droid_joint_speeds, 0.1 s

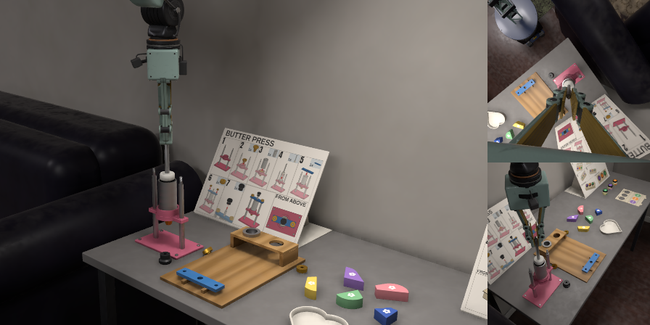R joints -7 41 88 0 51 52, 878 95 1111, 0 0 -100, 71 70 0, 12. Torso joints 223. Camera -228 -1145 1539, 72 62 -29, 66 -75 1

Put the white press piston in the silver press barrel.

[0.00, 0.07, 0.04, 0.00, -0.10, 0.00, 1.00, 0.000]
